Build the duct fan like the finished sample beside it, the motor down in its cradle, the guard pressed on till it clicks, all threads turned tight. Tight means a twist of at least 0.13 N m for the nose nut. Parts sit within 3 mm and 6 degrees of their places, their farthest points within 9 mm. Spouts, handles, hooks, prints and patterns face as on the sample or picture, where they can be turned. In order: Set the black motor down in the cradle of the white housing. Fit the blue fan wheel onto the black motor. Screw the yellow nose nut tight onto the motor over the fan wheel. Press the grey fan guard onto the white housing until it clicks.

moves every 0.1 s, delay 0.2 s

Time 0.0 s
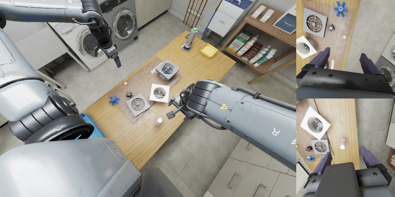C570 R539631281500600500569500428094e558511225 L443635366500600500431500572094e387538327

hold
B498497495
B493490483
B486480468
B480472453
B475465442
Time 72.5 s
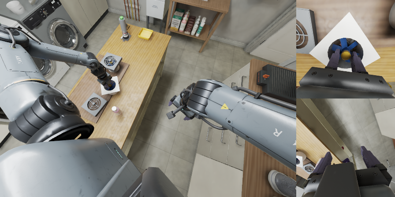C570 R540628281500600500570500429094e559508225 L417691350500600500559500581028e379562324

hold
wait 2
L500501500500511500500
L500501500500524500500
L500502500500534500500
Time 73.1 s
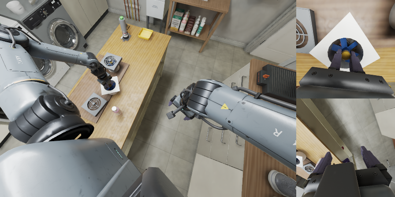C570 R540628281500600500570500429094e559508225 L417691350500600500568500574028e379563324

L500503500500541500500
L500504500500544500500
L500504500500544500500
L500505499500535500500
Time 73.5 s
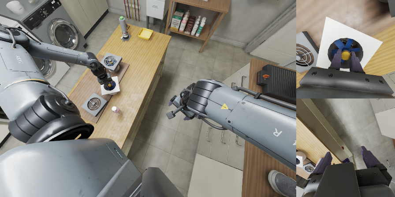C570 R540628281500600500570500429094e559508225 L417691350500600500596500529028e379563324

L500505499500524500500
L500504499500513500500
hold
hold
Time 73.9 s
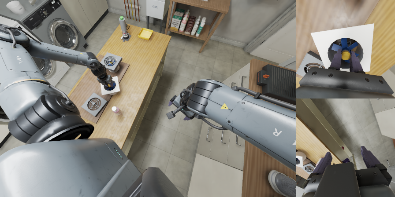C570 R540628281500600500570500429094e559508225 L417691350500600500600500490028e379563324

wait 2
L500504500500511500500
L500504500500524500500
L500505499500534500500
L500505499500542500500
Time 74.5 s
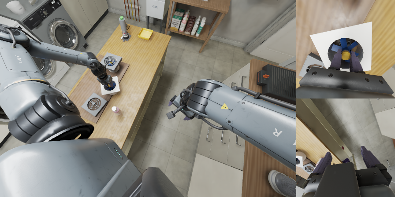C570 R540628281500600500570500429094e559508225 L417691350500600500596500473028e379563324

L500505499500545500500
L499505500500544500500
L499504499500536500500
L500504498500525500500
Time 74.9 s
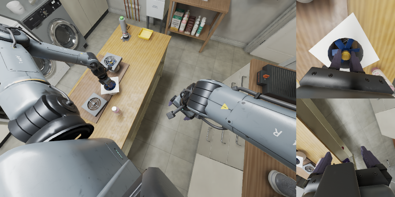C570 R540628281500600500570500429094e559508225 L417691351500600500568500426028e379562324

L500504498500514500500
hold
hold
hold
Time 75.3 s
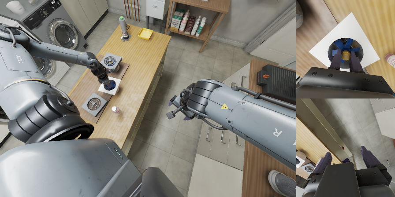C570 R540628281500600500570500429094e559508224 L417691351500600500543500409028e379562324

hold
L500503498
L500501498500502500516e497504498
Le498504498
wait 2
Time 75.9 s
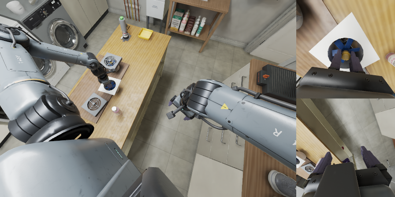C570 R540628281500600500570500429094e559508225 L417691350500600501541501409028e379563324

hold
hold
hold
hold
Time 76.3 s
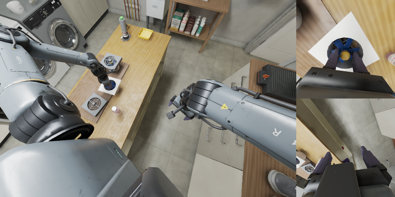C570 R540628281500600500570500429094e559508225 L417692350500600500541500409044e379563324

L499494500
L499488499
L496483496500498500500
L491480489499495500500
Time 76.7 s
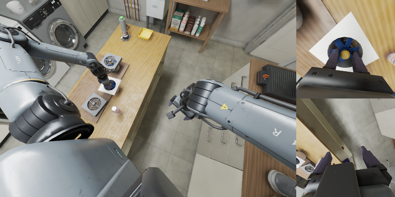C570 R540628281500600500570500429094e559508225 L417689350500600500541500409044e378561323

L481483479499491500500
L473490470500487500500
L470496466500485500500
L470501466500483500500
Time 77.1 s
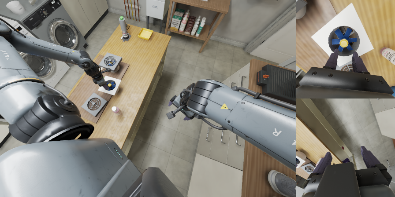C570 R540629281500600500570500429094e559509225 L409682341500600500553500415044e377548320

L471505467500483500500
L472508467500483500500
L471512468500484500500
L471517468500485500500
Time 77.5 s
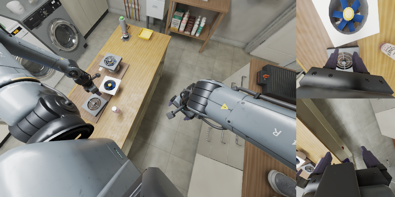C570 R540629281500600500570500429094e559509225 L395685325500600500575500434044e377541318

L475521471500487500500
L479522477500491500500
L487518485500495500500
L493513492
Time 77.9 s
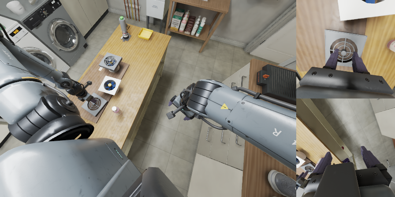C570 R540629281500600500570500429094e559509225 L385692314500600500585500447044e376547319

hold
L499502500
hold
hold
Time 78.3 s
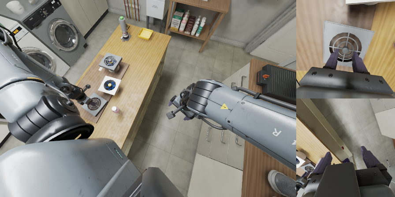C570 R540629281500600500570500429094e559509225 L383696312500600500585500448044e376551320

hold
L501506501
L500513501500501500500
L500516501
L500515500500500500460
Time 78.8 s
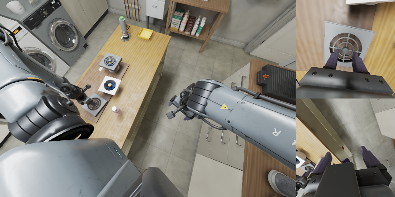C570 R540629281500600500570500429094e559509225 L383698312500600500585500448044e376554320

L500510500500500500460
L500505500500500500460
hold
hold
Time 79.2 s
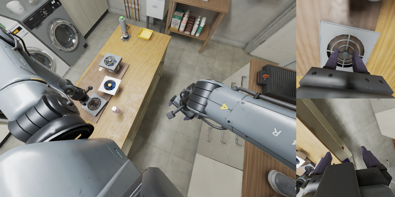C570 R540629281500600500570500429094e559509225 L383703312500600500585500447044e376559321

L500500500500500500470
hold
hold
hold
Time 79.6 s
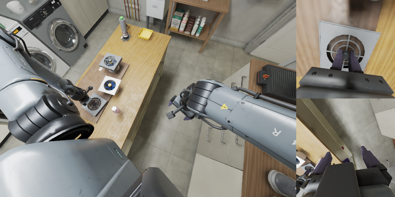C570 R540629281500600500570500429094e559509225 L383704312500600500585500447022e376559321

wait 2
L500494500
L500487500
L500476500
L500467500
L500462501
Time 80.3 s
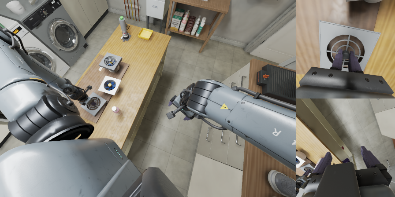C570 R540629281500600500570500429094e559509225 L383698312500600500585500447022e376553320

L502461502e504461489
L510465511499498500500e504465488
L519471522500495500500
L527480531500493500500
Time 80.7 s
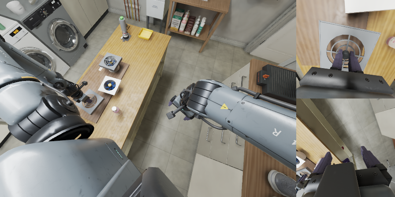C570 R539629281500600500570500429094e559509225 L385681314500600500586500448022e378536316

L531488535500492500500
L533494537500491500500
L533498538500491500500
L533502537500491500500
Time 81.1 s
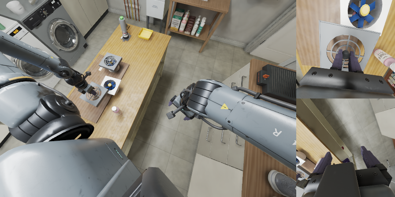C570 R540628281500600500570500429094e559508225 L398675329500600500591500459022e379533315

L532505537500492500500
L529509533500494500500
L525511527501496500500
L517510518501498500500
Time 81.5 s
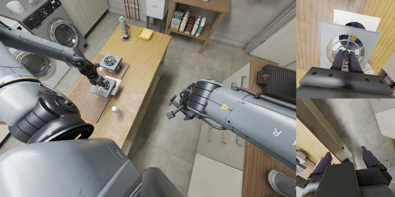C570 R540628281500600500570500429094e559508225 L412677345500600499595500470022e378545320

L509508510500499500500
L504505505
hold
hold
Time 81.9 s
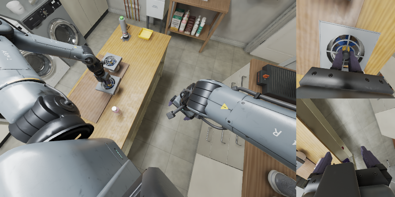C570 R540628281500600500570500429094e559508225 L417681351500600500596500473022e378554323

hold
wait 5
L499503500
L499506500
L500508500
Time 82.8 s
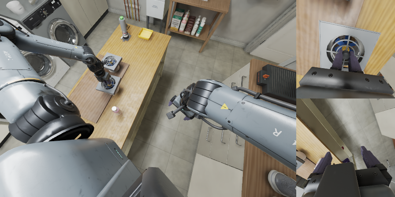C570 R540628281500600500570500429094e559508225 L417681351500600500596500472022e378554323

L500507500
L500504500
hold
hold
hold
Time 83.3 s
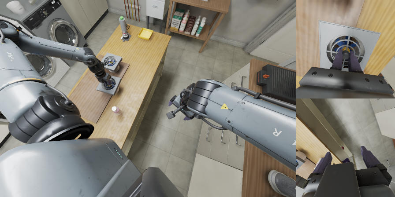C570 R540629281500600500570500429094e559508225 L417683351500600500596500472022e379556323

hold
L499504500
L499504499501501500500
hold
L500504498500499500500
hold
L501504499
L501504499500500500500
L501504500500501500500
L501504500500500500500
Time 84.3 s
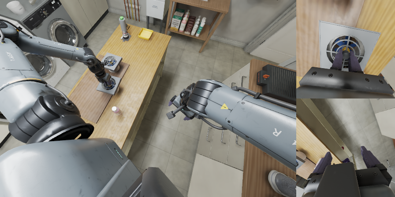C570 R539628281500600500570500429094e559508225 L417683351500600500596500472022e379556323

L500504501
L500504500
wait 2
L500501500
L500499500
L500496500
L500494500
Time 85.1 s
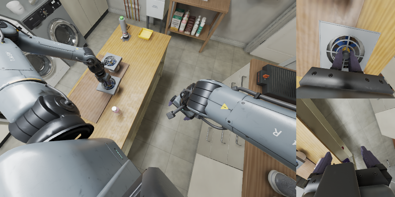C570 R540628281500600500570500429094e559508225 L417683351500600500596500472022e379555323

hold
hold
hold
hold
hold
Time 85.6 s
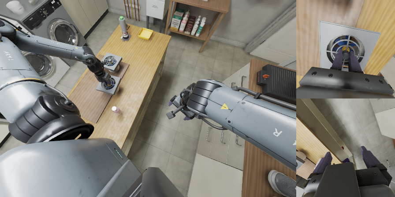C570 R540628281500600500570500429094e559508225 L417681351500600500596500472022e378554323

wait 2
L500502500
L500505500
L500506499
L500505500
L500504500
hold
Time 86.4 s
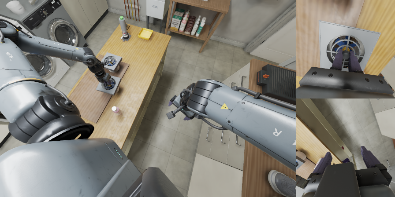C570 R540628281500600500570500429094e559508225 L417683351500600500596500472022e379555323

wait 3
L499504500
L499504500500501500500
L499504499
L500504499500499500500
hold
L501504499
L501504500500500500500
L502504500500501500500
L501504501500500500500
hold
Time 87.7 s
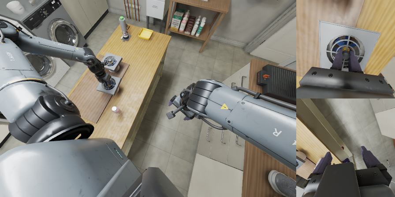C570 R539628281500600500570500429094e559508225 L417683351500600500596500472022e379556323

hold
L500504500
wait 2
L500501500
L500499500
L500497500
L500495500
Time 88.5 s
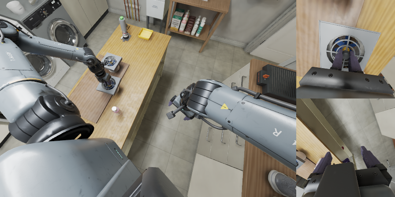C570 R540628281500600500570500429094e559508225 L417683351500600500596500472022e379555323

L501496500
hold
hold
hold
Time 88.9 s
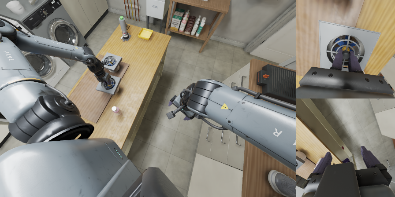C570 R540628281500600500570500429094e559508225 L417681350500600500596500472022e379554323

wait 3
L499502500
L499504500
L500506500
L501506500
hold
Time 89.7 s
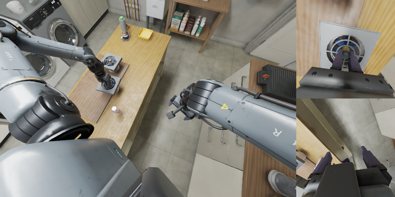C570 R540628281500600500570500429094e559508225 L417683351500600500596500472022e379555323

L500504500
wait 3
L500504501
L499504501
L499504500501501500500
L499504499501500500500
L500504499
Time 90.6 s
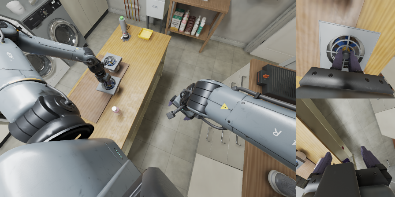C570 R540628281500600500570500429094e559508225 L417683351500600500596500472022e379555323

L501504499500499500500
hold
L501504500500500500500
L502504500500501500500
L501504501500500500500
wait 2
L500504500
hold
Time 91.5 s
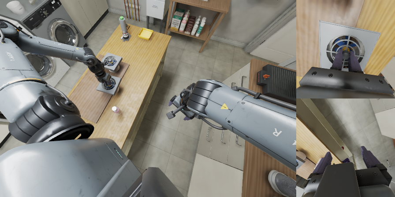C570 R540628281500600500570500429094e559508225 L417683351500600500596500472022e379555323

hold
L500501500
L500499500
L500497500
L500495500
L501496500
hold
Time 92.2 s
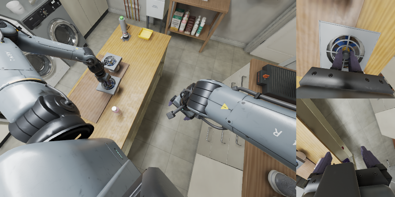C570 R540628281500600500570500429094e559508225 L417682351500600500596500472022e379554323

hold
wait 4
L499502500
L499504500500501500500
L500506500
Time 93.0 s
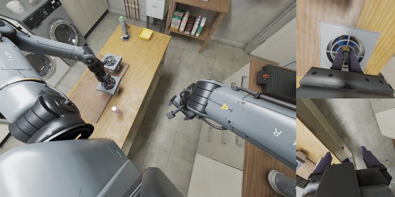C570 R540628281500600500570500429094e559508225 L417682351500600500596500472022e379554323

L500506500
hold
hold
hold
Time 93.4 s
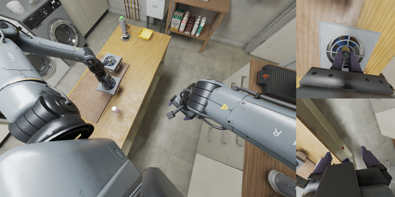C570 R540628281500600500570500429094e559508225 L417684350500600500596500471022e379556323

L500502500
L500505500
L500507500
L500510500501500500500
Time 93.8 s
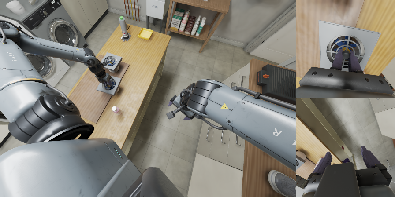C570 R540628281500600500570500429094e559508225 L417684351500600500596500471022e379557323

L500513500
L500515500
hold
hold
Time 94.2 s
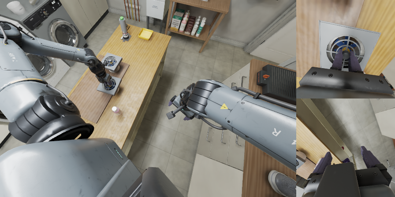C570 R539629281500600500570500429094e559509225 L417685351500600499596500471022e379557323

L500510500
L500505500
L500501500
L500497500
L500496500
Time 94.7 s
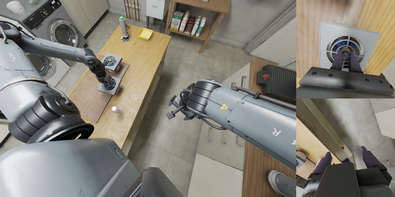C570 R540629281500600500570500429094e559509225 L417684351500600500596500471022e379557323

hold
hold
hold
hold
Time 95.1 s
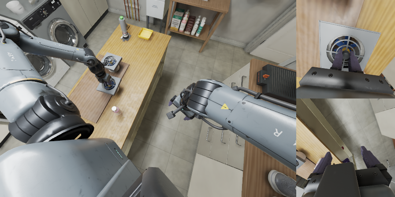C570 R540628281500600500570500429094e559508225 L417684350500600500596500471022e379556323

L500501501
L500503501500500500523
L500502500
hold
hold
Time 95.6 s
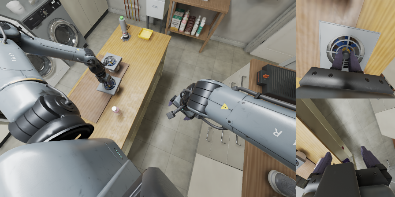C570 R540628281500600500570500429094e559508225 L417685351500600500596500471026e379557323

hold
L500501500
L500500500
L500496500
L500488500500500500540
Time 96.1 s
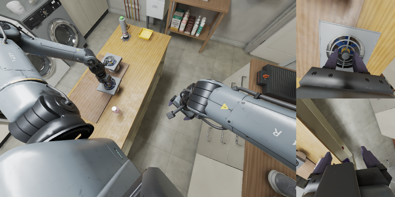C570 R540628281500600500570500429094e559508225 L417685351500600500596500471045e379557323

L500476500500500500540
L500467500500500500540
L500463500500500500540
L500464500500500500540
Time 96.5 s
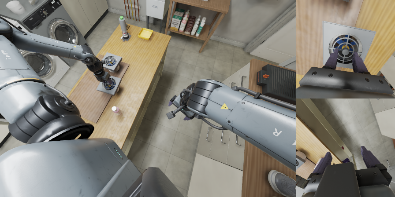C570 R540628281500600500570500429094e559508225 L417675351500600500596500471049e378548321

L500473500500500500531
L500484500
L500493500e497498496
L500498500e498502498
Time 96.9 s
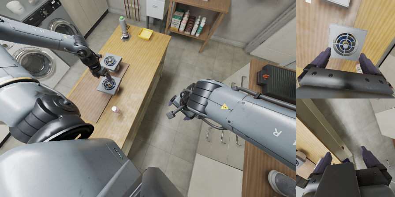C570 R540628281500600500570500429094e559508225 L417663350500600501596501471094e378538318

hold
hold
hold
hold
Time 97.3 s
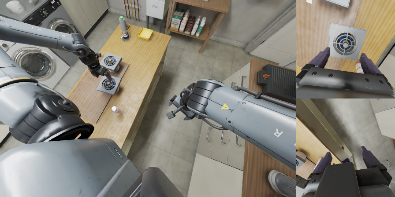C570 R540628281500600500570500429094e559508224 L417662351500600501596501471094e378538317

hold
hold
hold
hold
